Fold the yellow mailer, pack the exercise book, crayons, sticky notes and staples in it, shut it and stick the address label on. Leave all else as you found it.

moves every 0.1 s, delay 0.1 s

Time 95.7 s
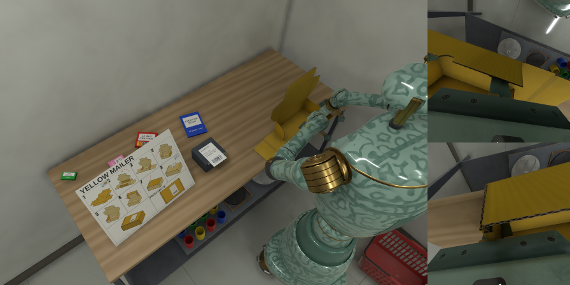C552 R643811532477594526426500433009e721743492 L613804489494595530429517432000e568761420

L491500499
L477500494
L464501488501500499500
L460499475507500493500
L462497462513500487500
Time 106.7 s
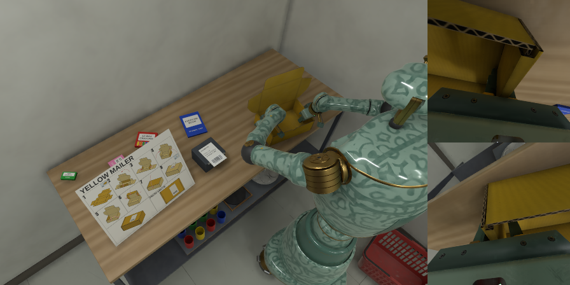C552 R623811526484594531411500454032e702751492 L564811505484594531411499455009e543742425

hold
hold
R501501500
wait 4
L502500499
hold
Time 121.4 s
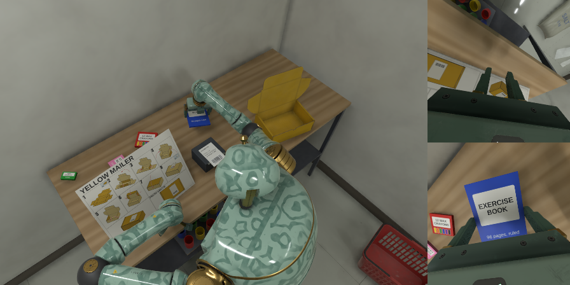C552 R487784509487597522598509520103e552765470 L454796373472594517449500414032e424730310

R553485468493520505500e572466506
R551491470494517504500e563477495
R548495474495515503500e553488488
R547498477495514502500e546500482
R551502478494515501500e542511475
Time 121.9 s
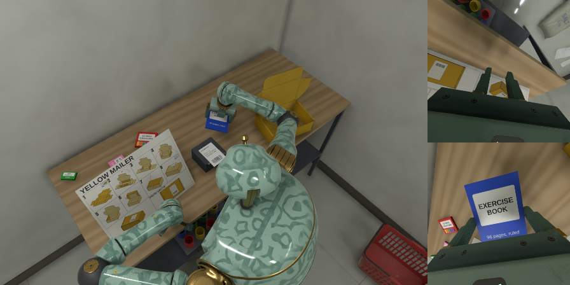C552 R513776495483597519597520484103e587751472 L455796373472594517449500414032e424730310

R558506480494517500500e540517468
R562507484495519499500e543513463
R563507490495520498500e544503462
R563506498495520497500e540494464
R562506508495521495500e535488469
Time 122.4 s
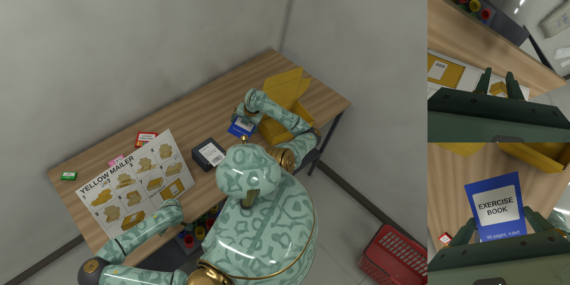C552 R543778486487598515586518453103e610758455 L455796373472594517449500414032e424730310

R561505518496521493500e526484478
R559504526497521492500
R558505530498520491500
R557506532499518490500
R555509535501517490500e501496501
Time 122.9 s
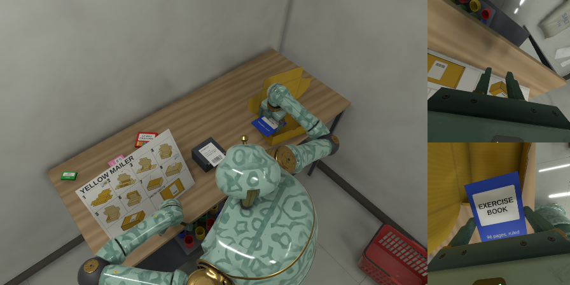C552 R575781496503599511565506424103e622753444 L455796373472594517449500414032e424730310

R549511536502515490500e497501504
R539511532503511491500e493505507
R528509525502508493500
R515505513
R506501504
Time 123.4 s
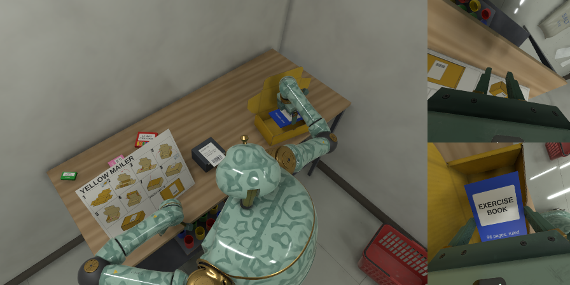C552 R598786513520597510545499411103e620753447 L455796373472594517449500414032e424730310

hold
hold
R500511505501500500500
R501524509
R501534507
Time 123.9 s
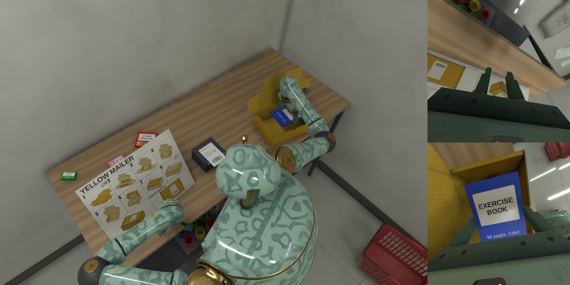C552 R599788515522597510545500410103e618755447 L455796373472594517449500414032e424730310

R500538503
R500535500
R500529499
R500522499
R500515500
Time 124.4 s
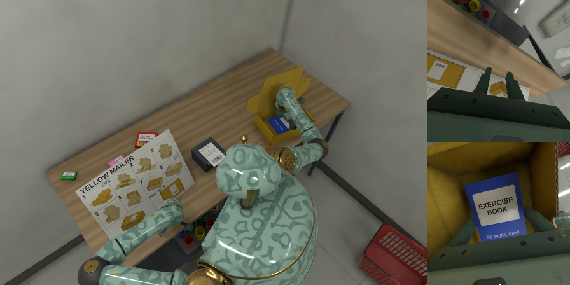C552 R599807517522597510545499411103e614764445 L455796373472594517449500414032e424730310

R499507500
R500502500500501500506
R500501499
hold
hold
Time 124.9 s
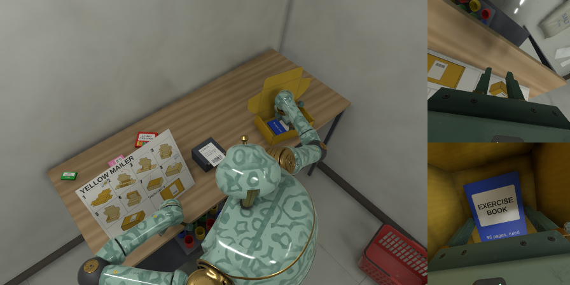C552 R599811517522597510544499410110e613766445 L455796373472594517449500414032e424730310

hold
hold
R500486500
R501471500
R501455500e508480508
R500447496500500501500e510476507
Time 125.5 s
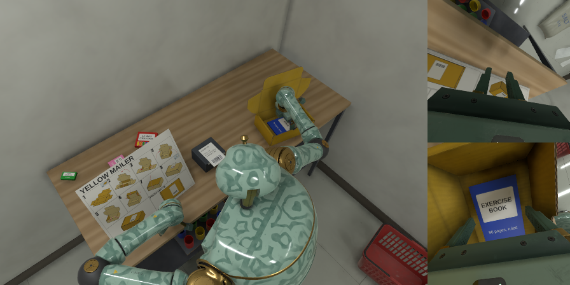C552 R599803517522597510544500410110e614763446 L455796373472594517449500414032e424730310

R497452482502500505500
R493463466503501510500
R477477457505502518500
R458487456507503525500
R445490462507503526500e499527470
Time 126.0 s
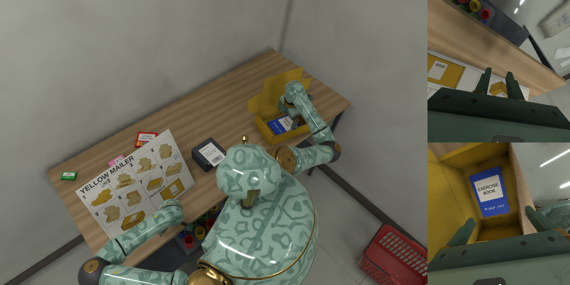C552 R592783503503598517541515410110e623757438 L455796373472594517449500414032e424730310

R439487468506503525500e492526482
R435484475504502522500e490519495
R434483480503502520500e488513506
R434482486502502518500e485508517
R433481490501501516500e483506526
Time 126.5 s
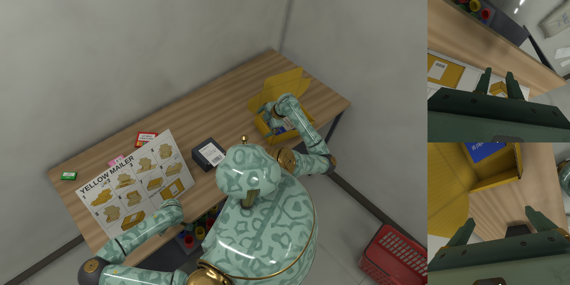C552 R559776489466590528525538411110e620768431 L455796373472594517449500414032e424730310

R433481494501501514500e480500533
R433481496500501513500e478496537
R434481497499501512500e476489541
R434482498499501511500e474483543
R433483499498501510500e472476544
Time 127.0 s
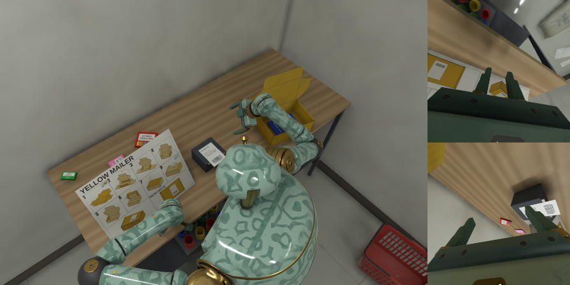C552 R524766486447580529514542410110e610766449 L455796373472594517449500414032e424730310

R434484500498501509500
R440487501498501508500
R446490500497501506500
R454492500497501505500e479447527
R466495503497501504500e482465517
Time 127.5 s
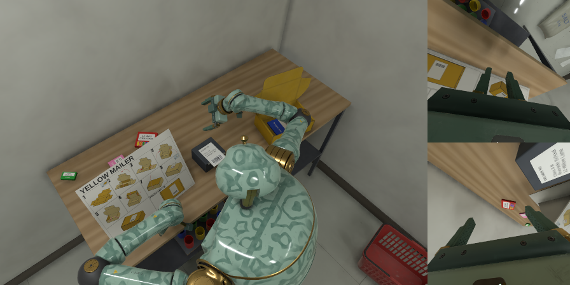C552 R492760485438574527507539408110e596745471 L455796373472594517449500414032e424730310

R475497503498501504500e480498509
R476497502498500503500e473524506
R475498501498500502500
R474499500498500502500
R463502501496501502500
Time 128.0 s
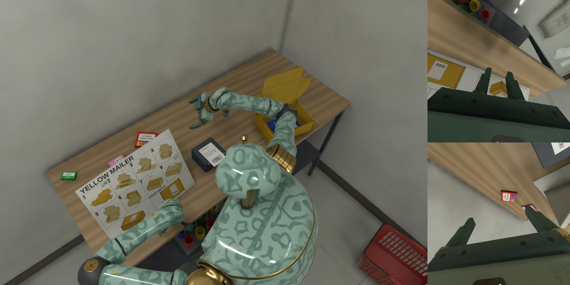C552 R477759486435572524505535407110e582744476 L455796373472594517449500414032e424730310

R447506502493502502500
R438514501491502501500
R438521501490502500500
R444530502490503499500
R450539502489503498500
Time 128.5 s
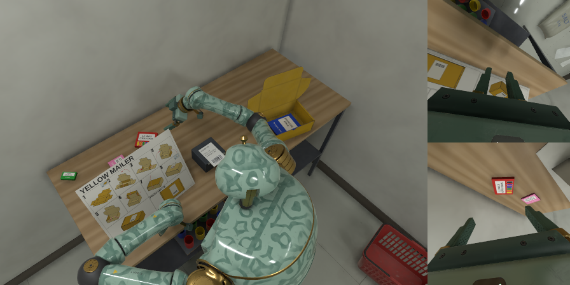C552 R449767487436575515502520402110e552756475 L455796373472594517449500414032e424730310

R457547503489503497500
R463551504490504496500
R473547503491503496500
R482539502493503497500
R492525502
